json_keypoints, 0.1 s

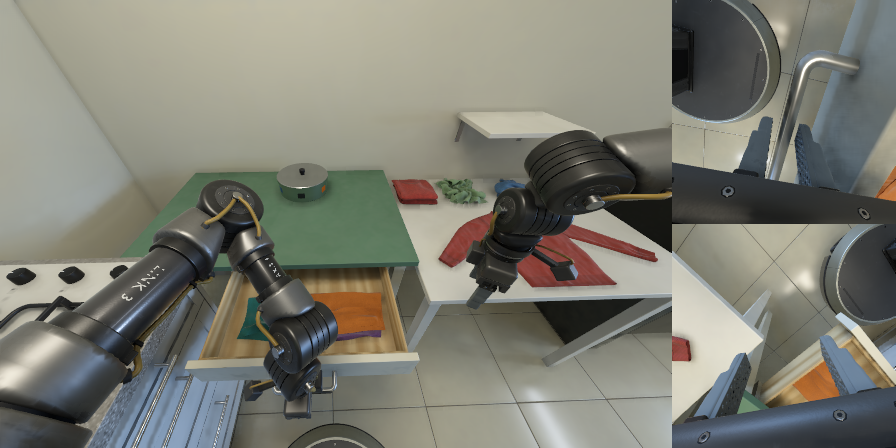R 400 -307 967, 0 0 -100, -87 49 0, 70. L 268 68 757, 3 0 -100, 100 1 3, 24. Base. Head -1 41. Camera 134 -2 1389, 75 -2 -66, -2 -100 0
{"right": {"points": [400.3, -307.2, 1087.0, 439.2, -329.7, 966.9, 360.8, -285.2, 967.0]}, "left": {"points": [264.5, 67.8, 876.8, 290.6, 67.9, 757.6, 246.4, 67.4, 756.1]}, "base": [0.0, 0.0, 0.000], "head": [-0.021, 0.721]}

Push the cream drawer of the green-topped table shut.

{"right": {"points": [400.2, -307.0, 1086.7, 439.1, -329.5, 966.7, 360.6, -284.9, 966.8]}, "left": {"points": [264.3, 67.9, 877.1, 289.0, 68.0, 757.8, 247.7, 67.4, 756.4]}, "base": [-0.1, 0.0, 0.000]}
